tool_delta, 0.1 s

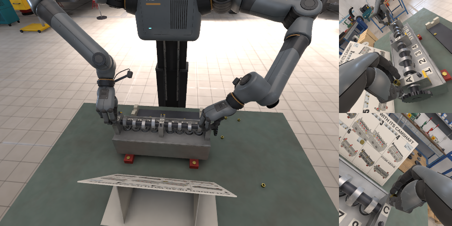R -237 502 489, 1 100 -1, -5 -1 -100, 4, tips 16 37 123, 25 58 125, 6 56 124, -14 43 56. L 155 509 452, 1 100 1, 99 -1 13, 19, tips 17 -29 123, 25 -64 124, 6 -65 124, -13 -41 67. Base. Camera 704, -1 69 72, 100 2 0

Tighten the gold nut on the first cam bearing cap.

R500501500500500500496t501511497i500494498m500497499r500500500 L501498501500499464499t500500500i500500500m500501500r500500499 B500500500
